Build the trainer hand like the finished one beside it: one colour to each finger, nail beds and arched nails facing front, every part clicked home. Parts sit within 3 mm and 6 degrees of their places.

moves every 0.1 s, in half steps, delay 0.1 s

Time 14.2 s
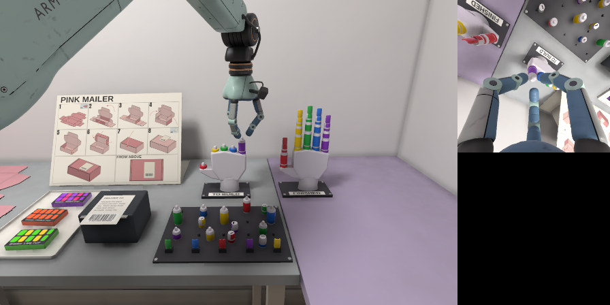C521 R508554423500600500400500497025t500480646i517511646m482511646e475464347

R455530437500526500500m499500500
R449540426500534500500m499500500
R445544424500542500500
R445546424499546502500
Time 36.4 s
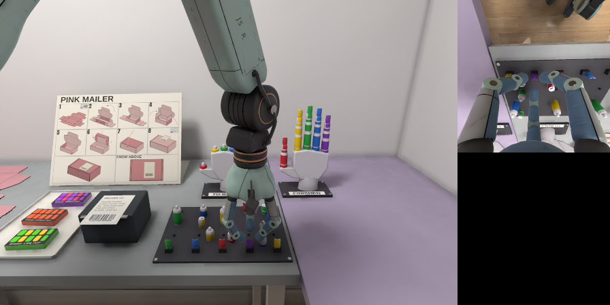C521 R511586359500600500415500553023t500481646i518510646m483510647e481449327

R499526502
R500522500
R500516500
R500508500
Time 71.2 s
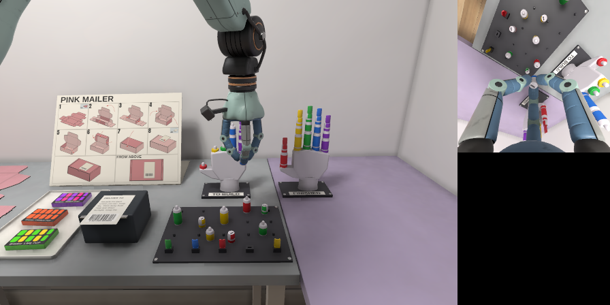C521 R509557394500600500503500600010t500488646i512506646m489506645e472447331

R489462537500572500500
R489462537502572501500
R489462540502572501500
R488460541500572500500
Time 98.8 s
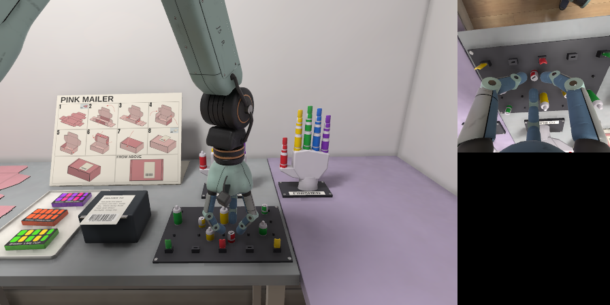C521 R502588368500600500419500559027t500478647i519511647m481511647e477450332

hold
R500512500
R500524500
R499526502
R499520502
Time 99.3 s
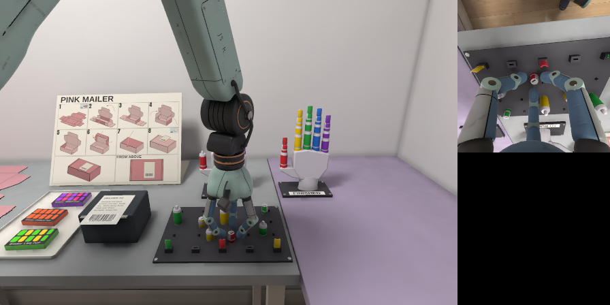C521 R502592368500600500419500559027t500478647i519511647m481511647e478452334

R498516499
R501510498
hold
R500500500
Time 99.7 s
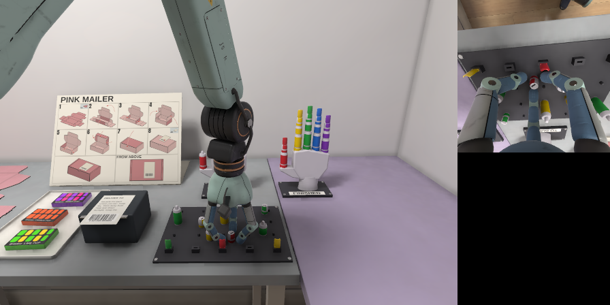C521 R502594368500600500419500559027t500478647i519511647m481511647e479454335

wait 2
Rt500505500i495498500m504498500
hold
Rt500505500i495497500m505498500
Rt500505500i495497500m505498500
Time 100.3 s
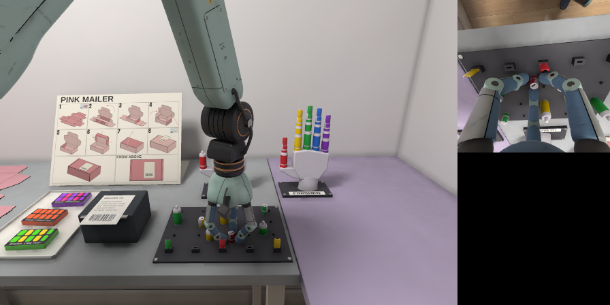C521 R502594368500600500419500559019t500483647i515509647m485509647e479454335

Rt500505500i495497500m504497500
Rt500505500i495497500m504497500
Rt500501500i498499499m502499499
Rt500506497i491495495m509495495
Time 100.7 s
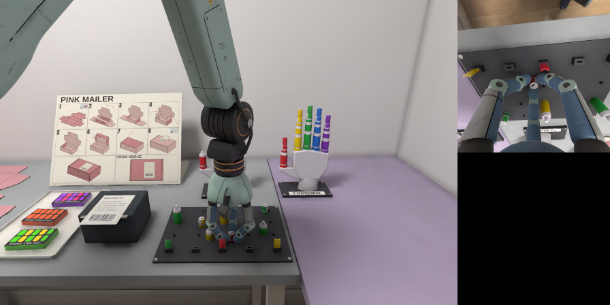C521 R502594368500600500419500559013t500486647i512507648m487508648e479454335

Rt500511494i485491490m515492491
Rt500514492i482489488m518490488
R500498500
R500484500
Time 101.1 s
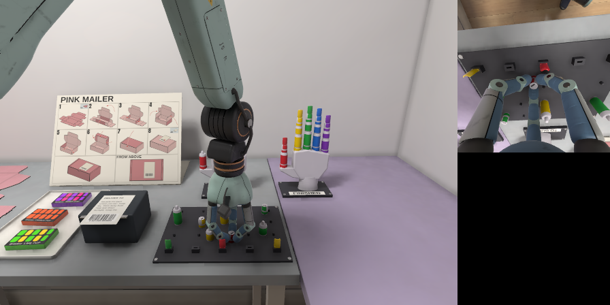C521 R502594368500600500419500559010t500488646i511506647m488507646e479454335

R499470504m517491490
R494456518500502500500
R487448536500508500500
R479446562500516500500
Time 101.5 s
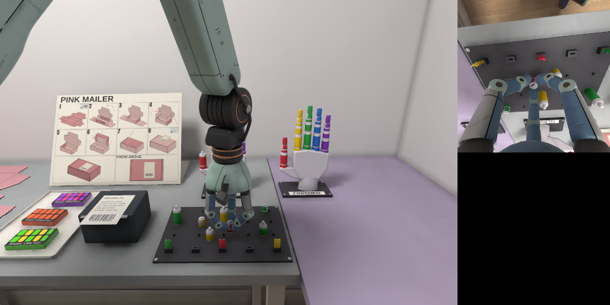C521 R500585371500600500421500561010t500488646i512506647m488507646e475449332

R472448585500524500500
R468454592499530502500
R467456596500534503500
R467456596502534501500
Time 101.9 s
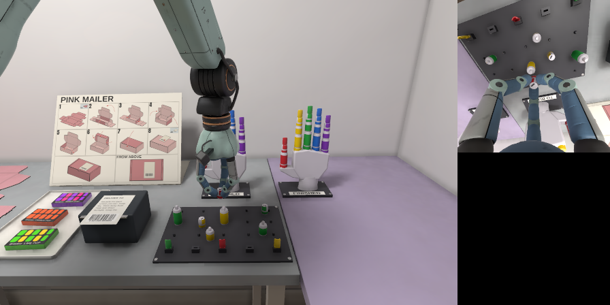C521 R494575390500600499435501576010t500488646i512506647m488507646e470450335

R467454596502536501500i482491488m516491490
R467456594502534501500
R469456595502532501500
R471460589500526500500
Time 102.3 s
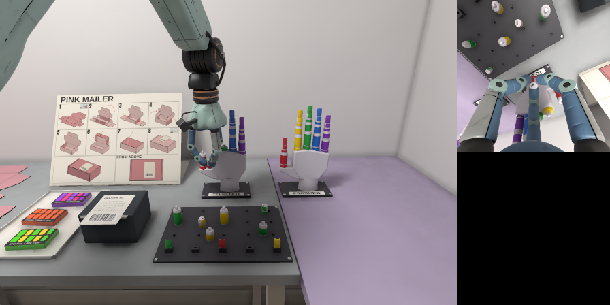C521 R487565411500600500456500590010t500488646i511506646m488507646e466454342

R473464580500520500500
R479480560503512500500
R486494540503506500500
R495500519
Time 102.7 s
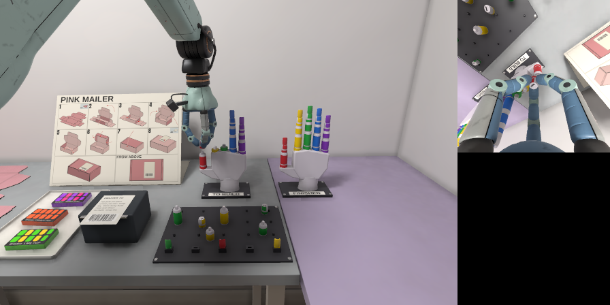C521 R482560425500600500466500594010t500488646i511506646m488507646e464460348

hold
hold
R500500500
hold
hold
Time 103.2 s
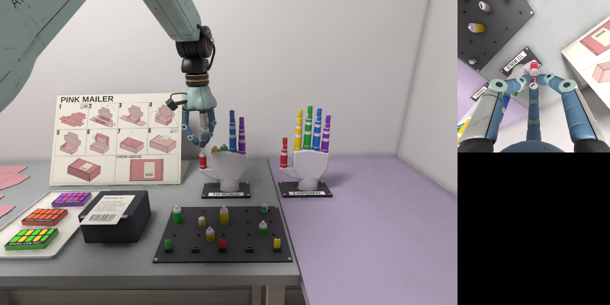C521 R482560426500600500466500594010t500488646i511506646m488507646e464461349

hold
R499508502493508499500t500515491i479490486m519490488
R499516502486514499500m520489488
R500518503488512499500i478489486
R499514502
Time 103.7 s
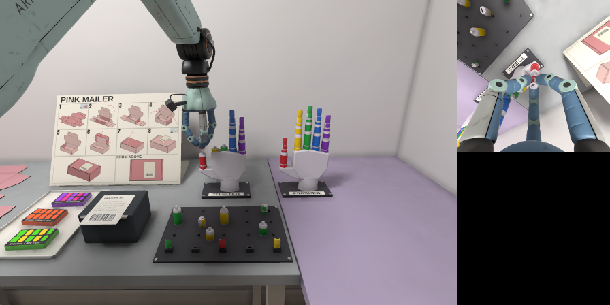C521 R482562426501600494472506596009t500488645i511507646m488507646e464465352

R500512500m520489487
R500514500
R500518500
R500524500
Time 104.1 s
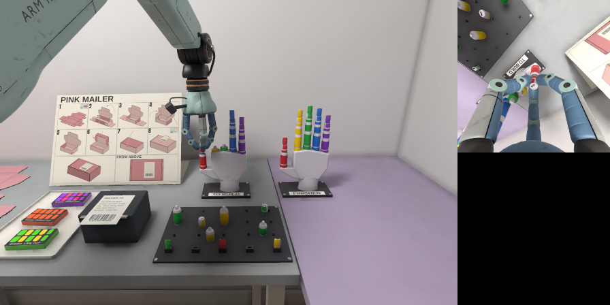C521 R482564426501600493473507596009t500488645i511507646m488507646e464466353

R501526498
R501526498i479488486m520489487
R498520499
hold
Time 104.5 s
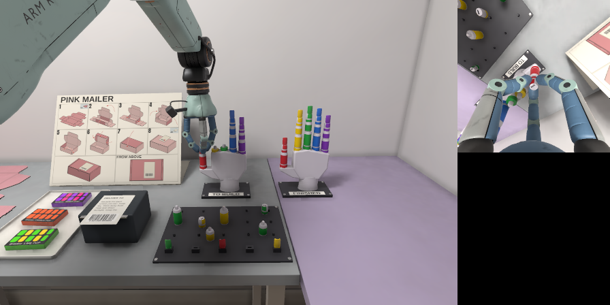C521 R482566426501600494473506596009t500488645i511506645m488506645e464467353

hold
R500512500
R501504498
R500500497
R498498499
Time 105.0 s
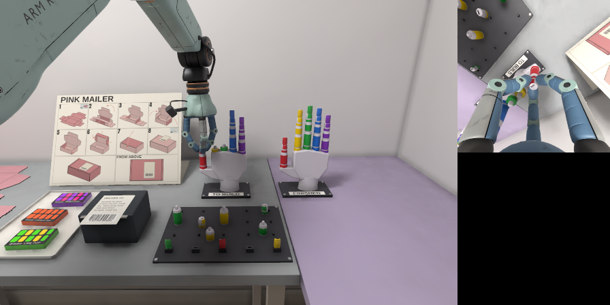C521 R482566426501600493473507596009t500487645i511506646m488506645e464466353

R500498500
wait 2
Rt500508496i489494494m511494494
Rt500499500i499500500m501500500
Rt500498500i502501500m498501500
Rt500496500i503502500m497502500
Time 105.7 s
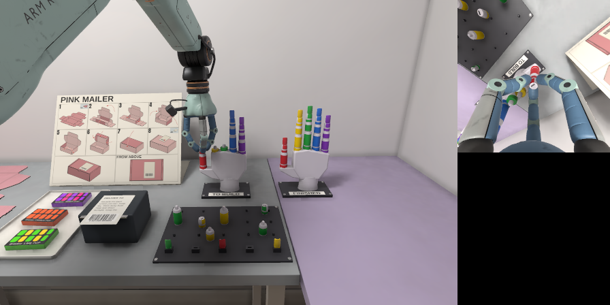C521 R482565426501600493473507596013t500486646i512507647m487507646e464466353

Rt500493500i507504500m494504500
Rt500492501i508504500m493505500
Ri506503500m495503501
Ri503501500
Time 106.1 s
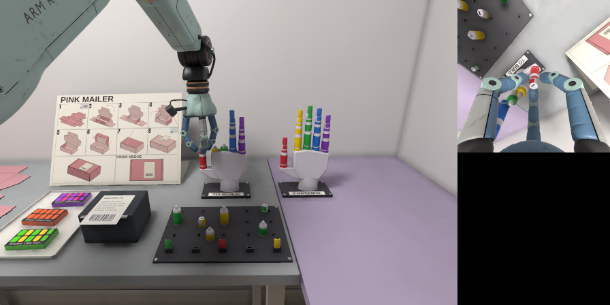C521 R482565426501600493473507596028t500478646i519511646m480511646e464466353

R500494500
R500482500
R498472499
R498466499
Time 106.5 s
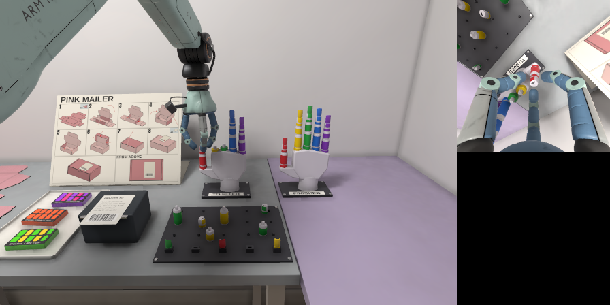C521 R482562426501600493473507596030t500477647i520511646m480511647e464465352

R497470490500498500500
R493480474
R486500450500496500500
R479526433503490500500
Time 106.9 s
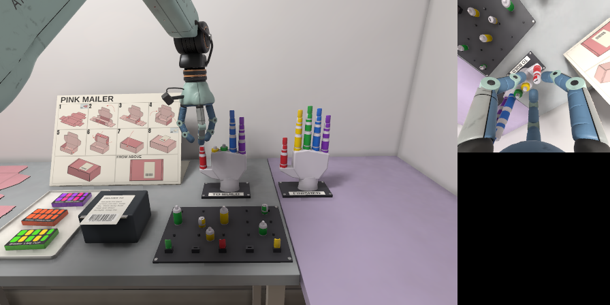C521 R480558420501600493472507596030t500477647i520511646m480511647e462459347

R476544420504486501500
R474552416504484501500
R474552416504484501500
R474552416503484502500
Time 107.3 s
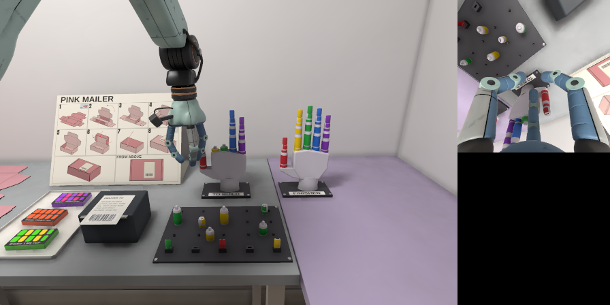C521 R475568403501600498461503592030t500477647i520511646m480511647e461450339

R476552420503486502500
R479548430503488502500
R482542445502492501500
R488532463500496500500
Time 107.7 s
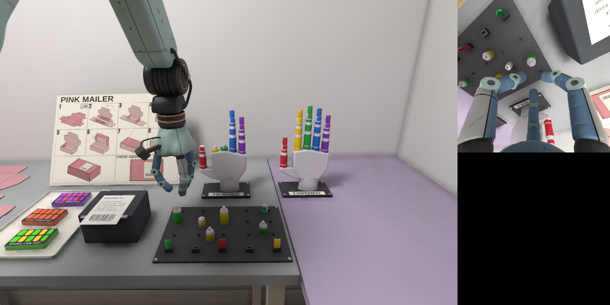C521 R470579387500600500453500588030t500477647i520511646m480511647e460447335

R494522482
R498510493
hold
hold
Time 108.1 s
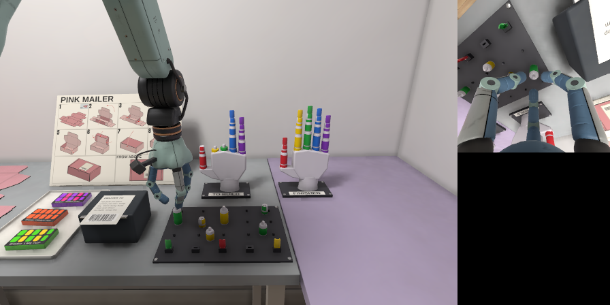C521 R469582385500600500452500588030t500477647i520511646m480511647e460447336

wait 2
R500514500
R500528500
R500532500
R500528500
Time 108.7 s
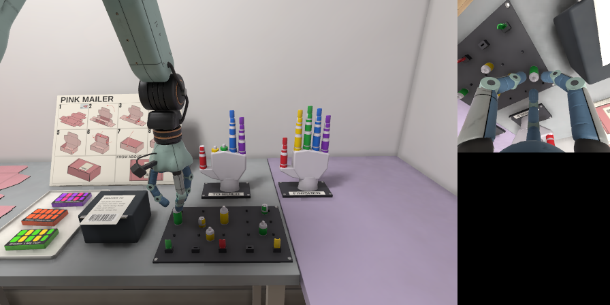C521 R469585385500600500452500588030t500477647i520511646m480511647e461450339

R500520500
R500512500
hold
hold
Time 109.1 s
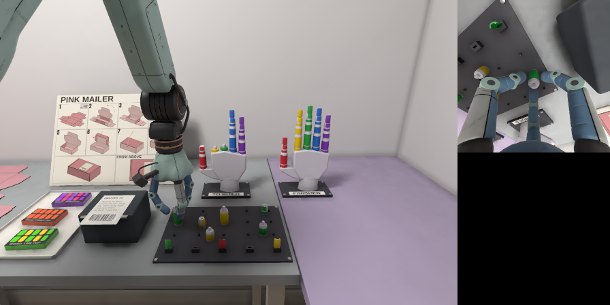C521 R469589385500600500452500588030t500477647i520511646m480511647e461452341

hold
Rt500505500i496498500m505498500
hold
Rt500505500i496498500m505497500
Rt500505500i496498500m505497500
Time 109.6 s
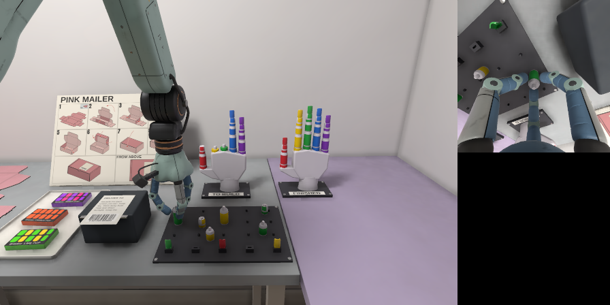C521 R469589385500600500452500588021t500482647i517509646m484509647e461452341

Rt500505500i496498500m505497500
Rt500505500i496498500m505497500
Rt500501499i498499499m503498498
Rt500504498i494497497m507496496
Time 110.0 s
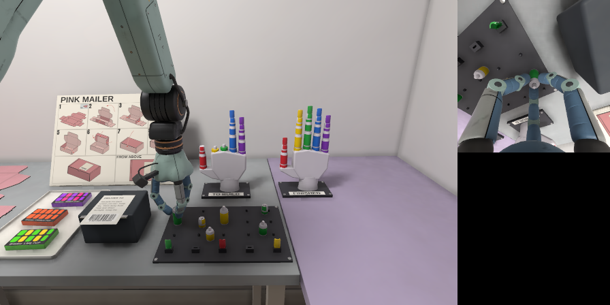C521 R469589385500600500452500588016t500485647i515508647m486508648e461452341

Rt500507496i490495495m511494494
Rt500509495i489494494m512493493
R500492500
R500478500t500508496
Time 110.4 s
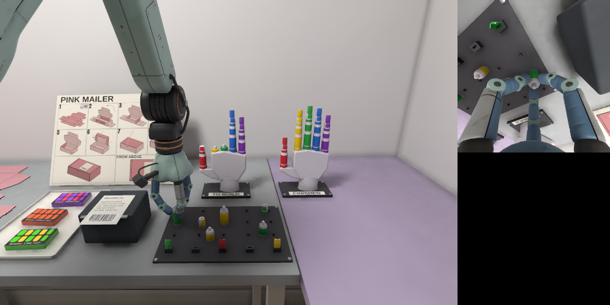C521 R469588385500600500452500588014t500485646i514508646m487508647e461451340

R505458507
R515442520
R526430535
R533420549
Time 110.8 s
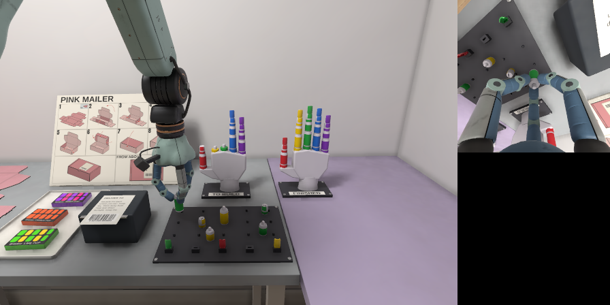C521 R472577389500600500452500588014t500485646i514508646m487508647e461447335

R539412557
R541414558
R540412559
R540410559
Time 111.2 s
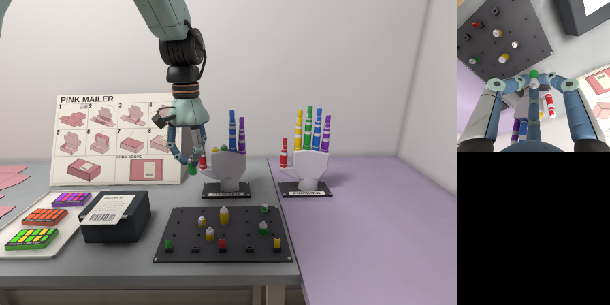C521 R481558401500600500452500588014t500485646i514508646m487508647e462445333

R541414558
R541414558
R540412559
R541412561
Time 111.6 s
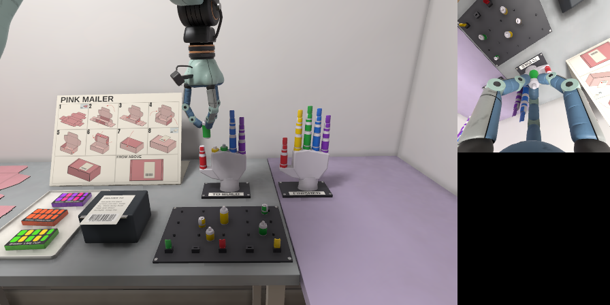C521 R490539414500600500452500588014t500485646i514508646m487507647e464448336

R541446558
R538502553
R526550541
R512582520
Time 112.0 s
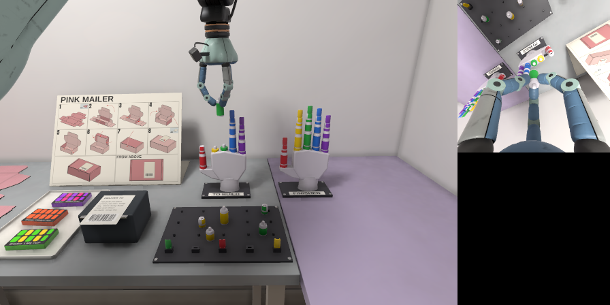C521 R497536425500600499452500588014t500485646i514508646m487507647e468458345

R502584504
R498562499
R500536500
R500516500
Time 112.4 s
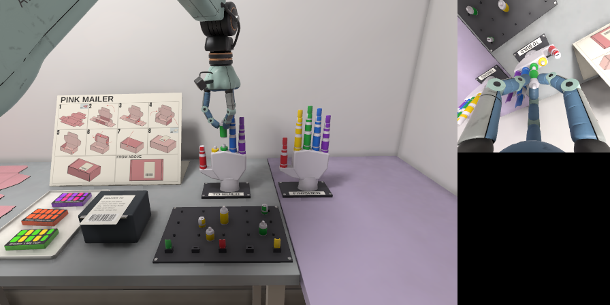C521 R497550425500600500452500588014t500485646i514508646m487507647e470462347

hold
hold
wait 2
R500508500t500513494i483490490m518488489
R502516501t500521488i474485481m526484480
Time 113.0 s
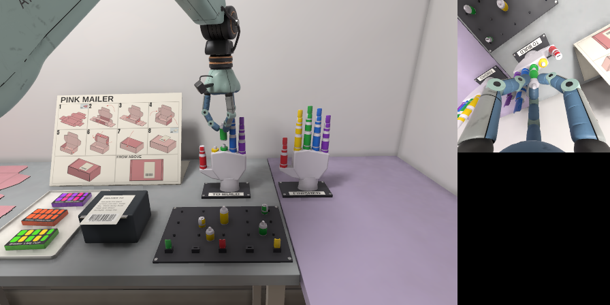C521 R497550425500600500452500588014t500485646i514508646m487507647e470462347

R502518501t500522488i473484480m527483479
R500514500
R500512500t500516492i480489487m521487486
R500514500t500515492i481489488m520488487
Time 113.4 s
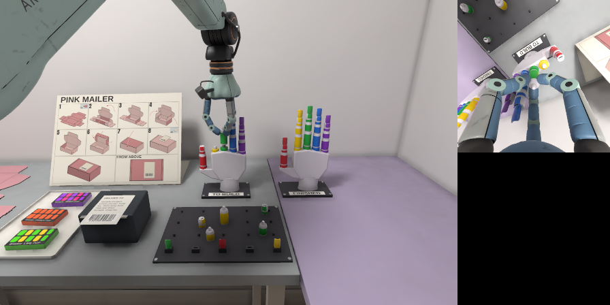C521 R498554426500600500452500588013t500486646i513507646m488507646e470463348

R500518500
R500524500t500517491i479488486m523486485
R500530500t500520489i476486483m525485482
R500530500t500522487i474485481m527483479
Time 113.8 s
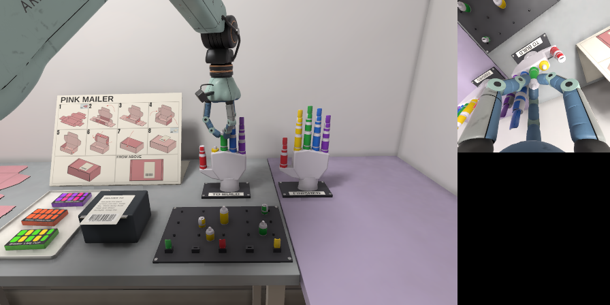C521 R498556426500600500452500588013t500486646i513507645m488507646e470463349

R500528500m528484479
R500528500
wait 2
R500516500
R500508500
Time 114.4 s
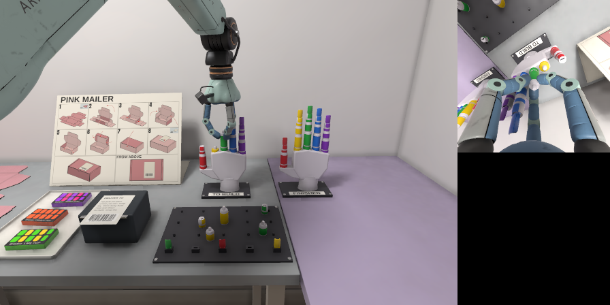C521 R498556426500600501452500588012t500487645i513507645m488507646e470463349

R500502500
R500498500
R500496500
Rt500516491i480489487m522487485
Rm522487486
Rt500518490i477487485m524486483
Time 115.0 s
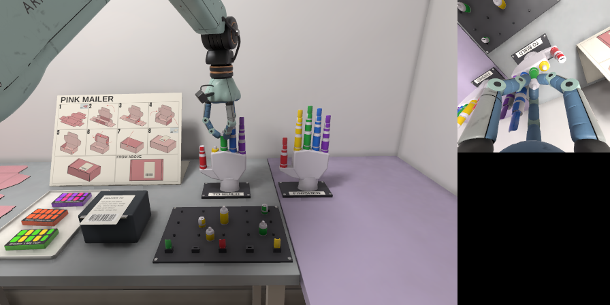C521 R498556426500600500452500588013t500486646i513507646m487507646e470463349

Rt500515492i481490488m520488487
Rt500505498i493496497m507496497
Rt500499500i501500500m499500500
Rt500497500i503501500m497502500
Rt500495499i504502499m496502499
Rt500493500i505504500m494504499
Rm495503500
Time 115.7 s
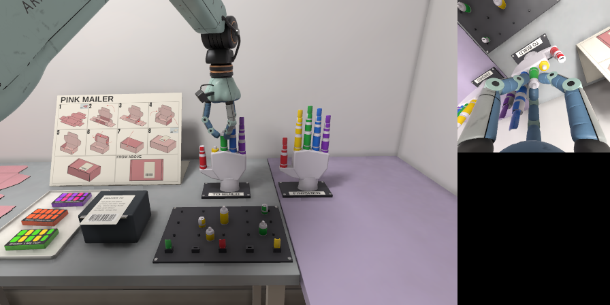C521 R498555426500600500452500588021t500482646i517509645m484509646e470463349

Rt500497501i502502501
R500500500
R500490500
R498478499
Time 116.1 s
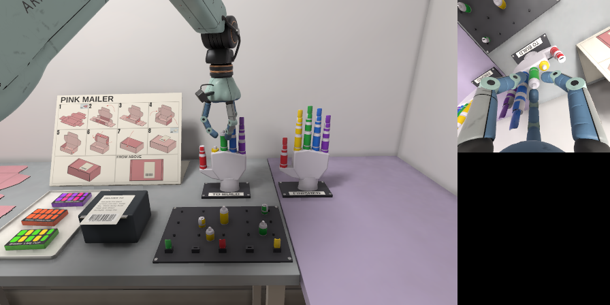C521 R498555426500600500452500588030t500477647i520511646m480512646e470463348

R498468499
R500460500
R502448501
R500436497
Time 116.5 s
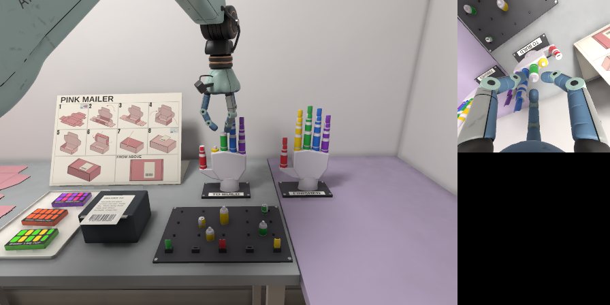C521 R498547426500600500452500588030t500477647i520511646m480512646e469460346

R499420489
R499414476
R499446446
R499488420
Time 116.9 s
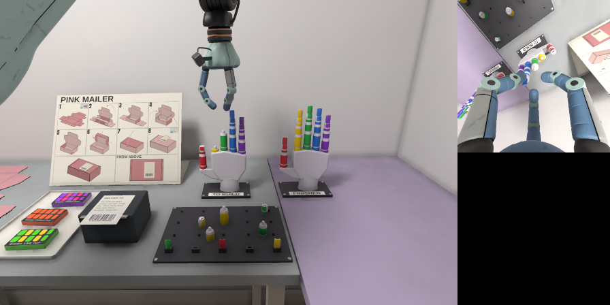C521 R497531422500600500452500588030t500477647i520511646m480512646e467452339

R499536420
R499568433
R500588442
R501594447
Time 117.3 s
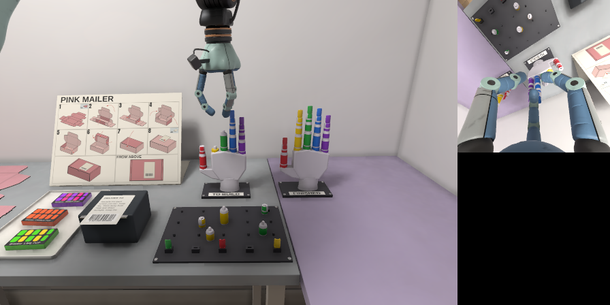C521 R497540406500600500452500588030t500477647i520511646m480512646e466445331

R502592453
R502592453
R502592453
R500592452
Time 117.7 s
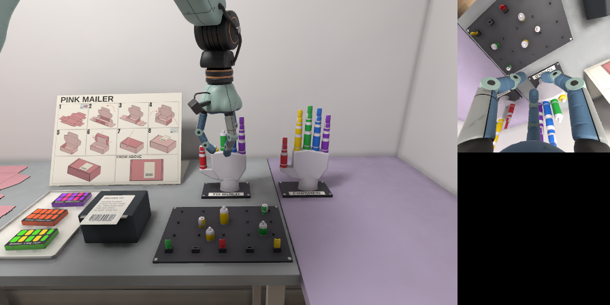C521 R497561395500600500452500588030t500477647i520511646m480512646e469447332

R499586456
R501576463
R501558473
R500540484
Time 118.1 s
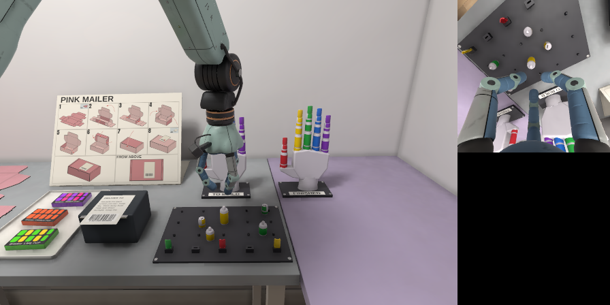C521 R498578386500600500452500588030t500477647i520511646m480512646e472451335

R499520494
R500506500
R500500500
hold
hold
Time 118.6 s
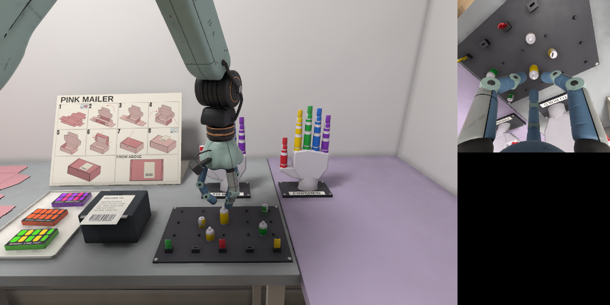C521 R497582385500600500452500588030t500477647i520511646m480512646e473452336

R500514500
R500528500
R500532500
R502526501
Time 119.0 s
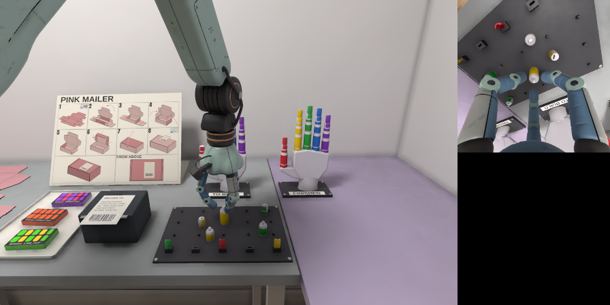C521 R497587385500600500452500588030t500477647i520511646m480512646e474454338

R500518500
R500512500
hold
hold
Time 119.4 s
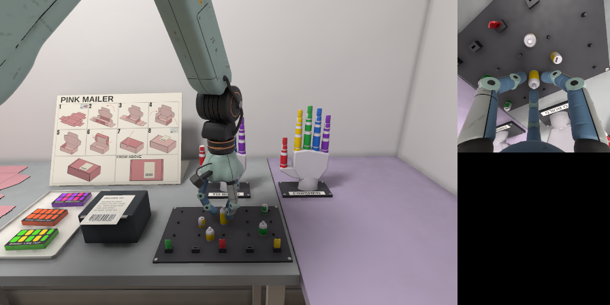C521 R497590385500600500452500588030t500477647i520511646m480512646e475456340

hold
Rt500505500i496498500m504498500
hold
Rt500505500i496498500m504497500
Rt500505500i496497500m504497500
Rt500505500i496497500m504497500
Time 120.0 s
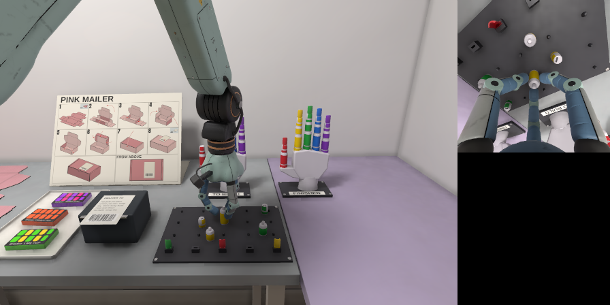C521 R497590385500600500452500588021t500482647i516509646m484510647e475456340

Rt500505500i496497500m504498500
Rt500501499i498499499m502499499
Rt500504497i494497496m506497496
Rt500507496i490494494m510494494
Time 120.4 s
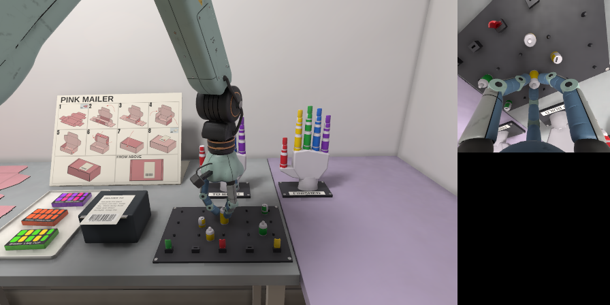C521 R497590385500600500452500588016t500485647i514508647m485509647e475456340

Rt500509496i489494494m511494494
R500492500
R500478500
R498458506
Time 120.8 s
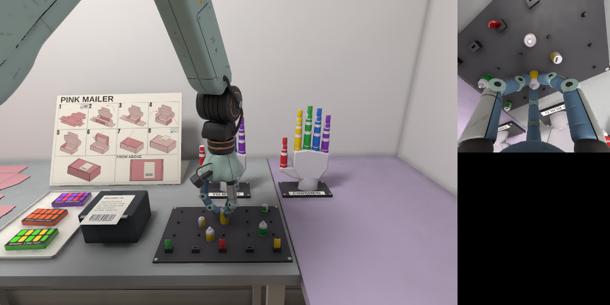C521 R497589385500600500452500588014t500486646i513508646m486508646e474455339

R495442519
R492428537
R486418550
R485408557
